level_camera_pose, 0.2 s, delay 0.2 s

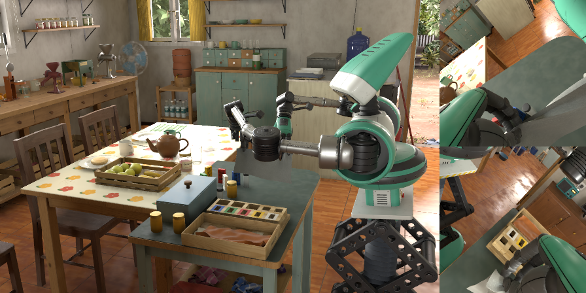R 258 571 1783, 0 100 0, -20 0 -98, 0, tips 17 43 122, 25 53 126, 3 46 123, -10 43 56, -22 42 51. L 85 572 1831, 1 100 0, -22 0 -98, 0, tips 18 -47 121, 24 -62 125, 6 -61 125, -10 -43 56, -22 -42 51. Base. Camera 1594, -1 29 96, 100 2 0
R564643696500600500480500402000t500500500i500500500m500500500r500500500l500500500 L521643708501600500478500402000t500500500i500500500m500500500r500500500l500500500 B500500500

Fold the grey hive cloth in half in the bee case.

R565643696t501517493i496486494m502493496 Lt500488495i498511496m500509496
